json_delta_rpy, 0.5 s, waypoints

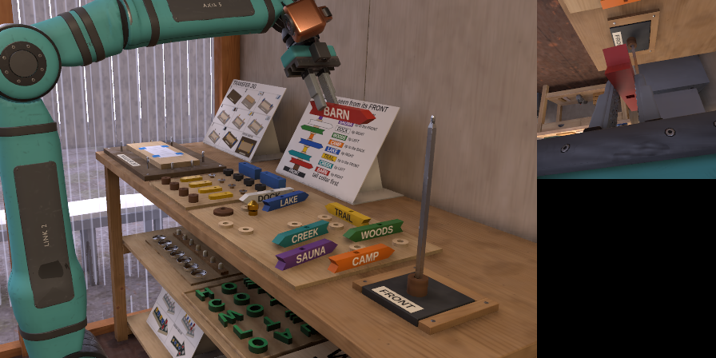R 549 -181 1150, -3 -57 -82, 100 -6 0, 21. Camera -241 -982 1288, 61 75 -26, 78 -62 1

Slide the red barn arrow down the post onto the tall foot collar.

{"arm": {"position": {"x": 0.3, "y": -176.9, "z": 55.1}, "rotation": {"roll": -0.8, "pitch": 0.1, "yaw": -4.0}, "grip": 0.00}}
